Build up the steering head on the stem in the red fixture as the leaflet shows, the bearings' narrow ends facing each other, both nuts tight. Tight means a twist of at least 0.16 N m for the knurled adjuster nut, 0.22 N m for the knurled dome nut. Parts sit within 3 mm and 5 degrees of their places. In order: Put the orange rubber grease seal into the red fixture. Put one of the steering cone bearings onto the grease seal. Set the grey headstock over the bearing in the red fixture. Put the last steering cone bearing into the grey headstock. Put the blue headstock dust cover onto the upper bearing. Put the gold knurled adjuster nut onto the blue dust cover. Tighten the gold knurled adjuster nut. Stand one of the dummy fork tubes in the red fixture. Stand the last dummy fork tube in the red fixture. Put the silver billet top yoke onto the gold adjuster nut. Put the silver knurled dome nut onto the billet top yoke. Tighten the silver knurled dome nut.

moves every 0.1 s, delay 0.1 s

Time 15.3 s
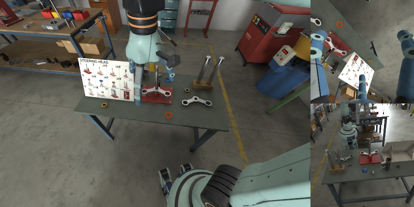C554 R492563318500600500403500477142t500418647i571541647m429541647e550506253

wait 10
B501501500
B503503499
B505507498
B508510498
B511514497
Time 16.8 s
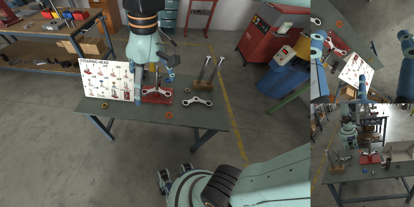C553 R492563318500600500403500477142t500418647i571541647m429541647e550506253

B513517496
B515519495
B518522494
B520525494
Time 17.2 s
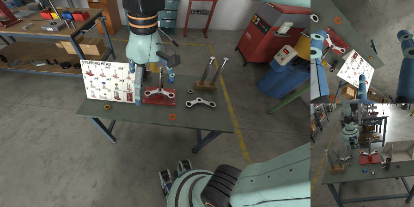C553 R492563318500600500403500477142t500418647i571541647m429541647e549506253

B522528493
B524530493
B525532492
B527533492
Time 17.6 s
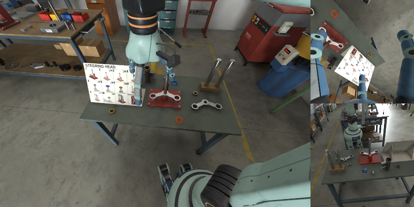C553 R492563318500600500403500477142t500418647i571541647m429541647e550506253

B528534491
B530537491
B530538491
B531539490
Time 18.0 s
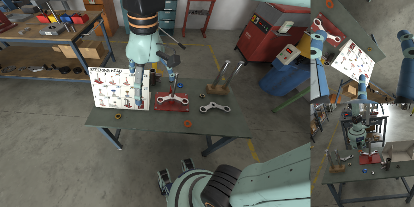C554 R492563318500600500403500477142t500418647i571541647m429541647e550506253

B531539490
B531539490
B531539491
B531538491
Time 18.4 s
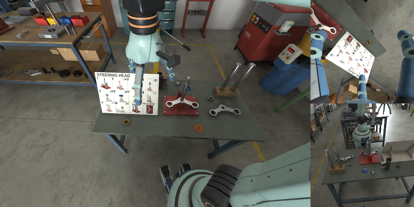C554 R493563318500600500403500477142t500418647i571541647m429541647e548506254

B530537491
B529536491
B528535491
B527534491
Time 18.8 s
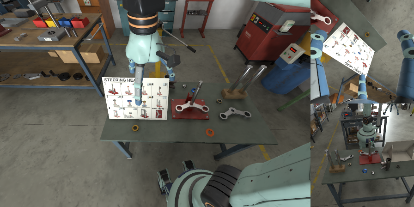C554 R492563318500600500403500477142t500418647i571541647m429541647e550506252

B526532492
B524530493
B523529493
B521526493
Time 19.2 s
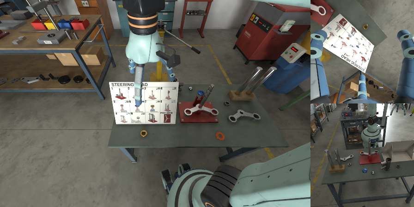C554 R493563318500600500403500477142t500418647i571541647m429541647e550506252

B518523494
B516521495
B514517496
B512514496
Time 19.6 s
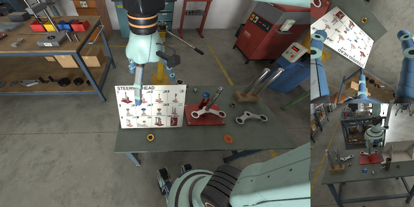C554 R492563318500600500403500477142t500418647i571541647m429541647e550506252

B509511497
B506508498
B503504499
hold
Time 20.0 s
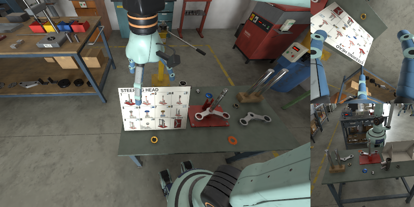C554 R493563318500600500403500477142t500418647i571541647m429541647e550506252

hold
hold
hold
R504492500500501500500t500503500i497498500m503498500
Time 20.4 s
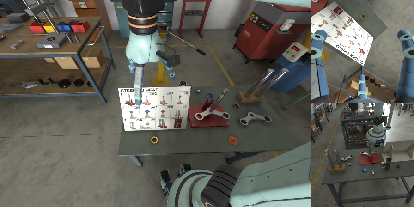C554 R492563318500600500403500477142t500418647i571541647m429541647e550506253

R512485499500502500500t500512500i490494500m510494500
R527488498500503500500i490494500m510494500
R540495497500504500500t500510499i491495499m509495499
R552506495500505500500t500507499i491495499m509495499
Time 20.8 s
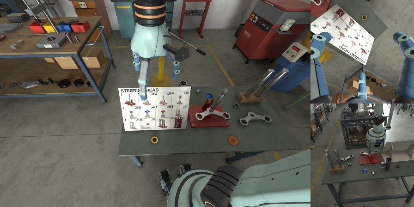C554 R498558317500600500402500480128t500428647i562536647m438536647e552506249

R557516495500507499500t500506500i490495500m510495500
R559523495500509499500t500505500i489494500m511494500
R557527496500509499500t500506500i489494500m511494500
R556531496500509499500t500507500i490494500m510494500
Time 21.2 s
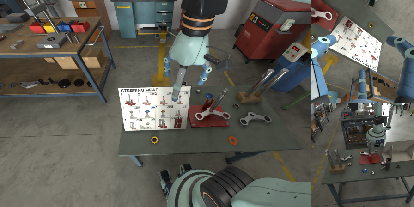C553 R525566315499600500400499491102t500437646i549529647m451529647e554506231

R554534496500510499500t500508500i490494499m510494499
R553536496500511498500t500509500i491495497m509495497
R552538496500511498500t500509500i496497499m504497499
R551540496500511499500t500509500i497498498m503498498
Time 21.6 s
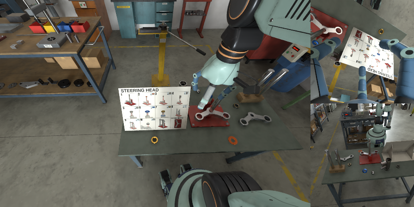C553 R545578313499600500400499504080t500445646i539523645m461523645e546507227

R550541496500511499500t500510497
R543537497500510498500t500507499i488493496m512493496
R525523498500506498500t500503499i500500499m501500500
Rt500501499i502501500m498501500
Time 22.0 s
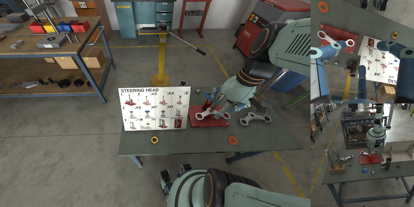C554 R566595311498600500402499520065t500457645i534520643m466520643e538507234

R501501499
Rt500501499
Ri501501501
R501502501
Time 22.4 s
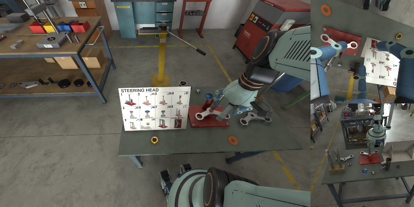C553 R568597311500600500402500522067t500458644i536520643m464520643e537507234

R502513502500501500500
R506526503500503500500
R515538504500505500500
R525548503500506500500
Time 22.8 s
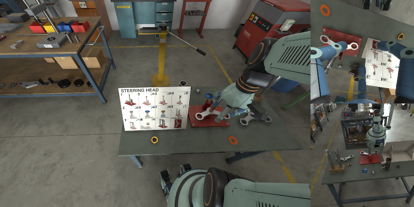C553 R570605312500600500403500525067t500458644i536521644m464521643e539506242

R536550501501508500500
R543547499501509499500
R546543496500510499500
R549542495500511499500
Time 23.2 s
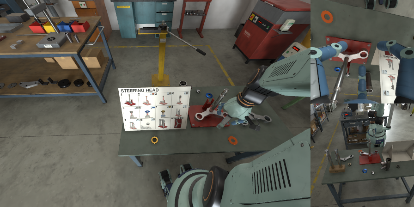C554 R584623312499600500406499534067t500459644i536521644m464521643e545506256

R551540495500511499500
R551539494501510498500
R551540493501510498500
R549541493500510499500
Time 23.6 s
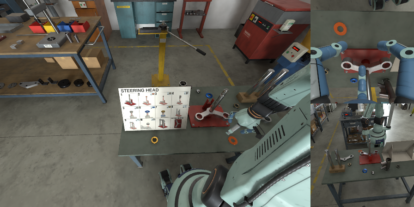C554 R605641310499600500413499549067t500459644i536521644m464521643e562512275

R544544494500509499500
R540548495500508498500
R529546496500505498500
R518539497500503499500
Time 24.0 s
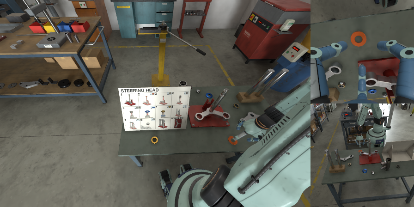C554 R626663307499600500420500561067t500459644i536521644m464521643e588527289

R509529498
R504518500
R501508500
R500502500
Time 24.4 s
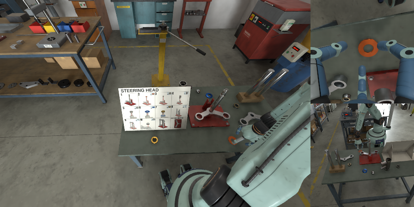C554 R629674306500600500422500562067t500459644i536521644m464521643e594533292

hold
hold
R498508500
R497517500
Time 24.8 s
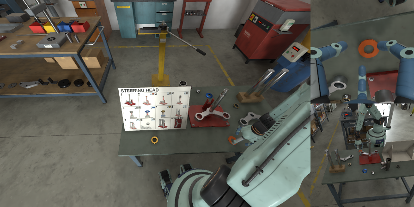C554 R629674306500600500422500562067t500459644i536521644m464521643e595534293

R498518500
R500514500
R500507500
hold
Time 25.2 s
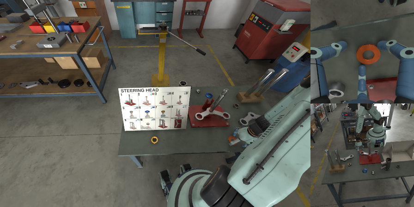C554 R628681306500600500422500562067t500459644i536521644m464521643e597538295

Rm500500501
hold
R500502500
R500504500
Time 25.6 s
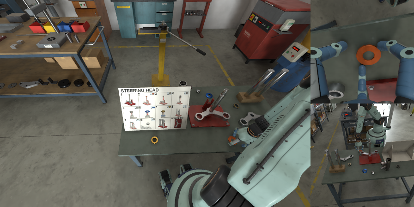C553 R629681306500600500422500562067t500459644i536521644m464520643e598538295

R500506500
R500507500
R500507500500500500500t500503497i495497494m504498494
Rt500505494
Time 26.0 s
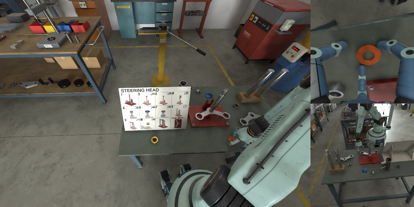C553 R629681306500600500422500562067t500459643i536521643m464520643e598538296

R500506500500501500500t500506494i495497494m504498494
Rt500506495i496498494m504498494
Ri500500501m500500501
hold
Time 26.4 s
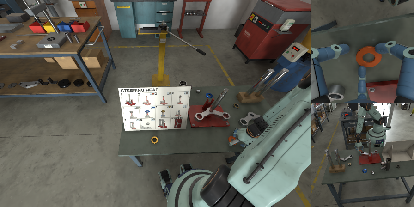C554 R629683306501600500422500563055t500465636i532517636m469518636e598539296

R500500500500501500500t500502498
Rt500503498i499500500m501500500
R500501500500501500500t500502502i495498498m505497498
R500502500i493497497m507496497
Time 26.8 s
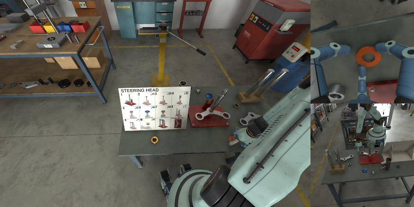C554 R629683306500600500423500564053t500468635i532517637m469518637e598539296

hold
R500502500500501500500
hold
R500502500500501500500
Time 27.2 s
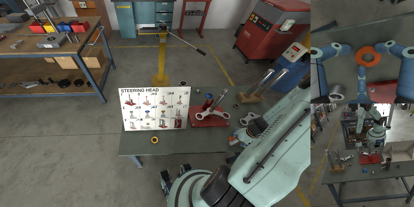C553 R628683306500600501423500564052t500468637i531516637m469516637e598539296

hold
R501502500500501500500
R501501500
R500496500
R500490500
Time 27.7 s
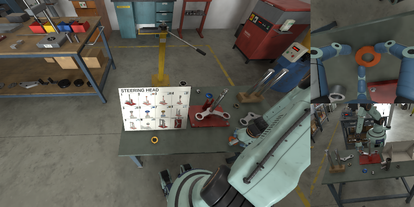C554 R628683306500600501424500565052t500468637i531516637m469516636e598539296

R500485500t500501500
R500483500i492498498m508498498
R500484500t500502499
R500487499
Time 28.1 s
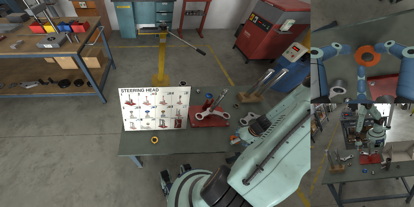C554 R628676306500600501424500565051t500469637i531515637m469515637e594534293

R500492499
R500497500
hold
hold
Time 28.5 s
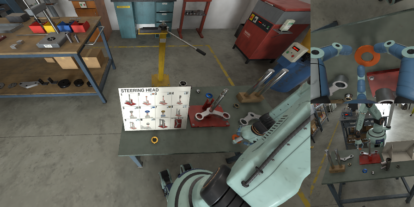C554 R628673306500600501424500565050t500470636i531515637m469515637e593532292

hold
R499485502500501500500
R498468504500503500500
R495454508500504500500
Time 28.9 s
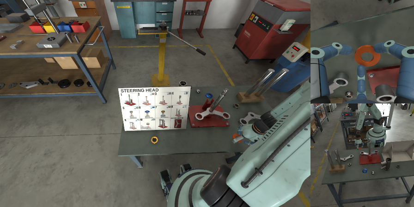C554 R628667307500600501426500567050t500470636i531515637m469515637e589528289

R492446512499505500500
R490443515499507500500
R489442518500507501500
R488441520500508501500
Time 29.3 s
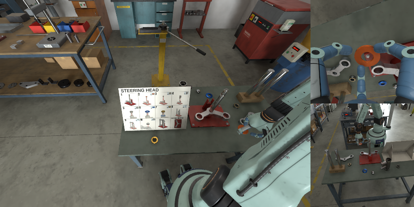C554 R624642313501600501432500573050t500470636i531515637m469515637e573516280

R488444521499508501500
R487445524500509501500
R485446526500509501500
R483447527500508500500
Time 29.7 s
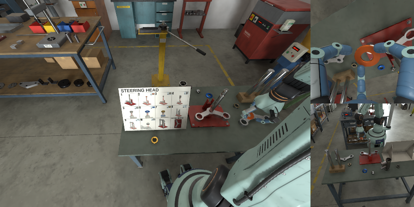C554 R618618323501600500442500582050t500470636i531515637m469515637e561511273

R482449529500508500500
R480450533500508501500
R479456536500507501500
R477462540500506501500
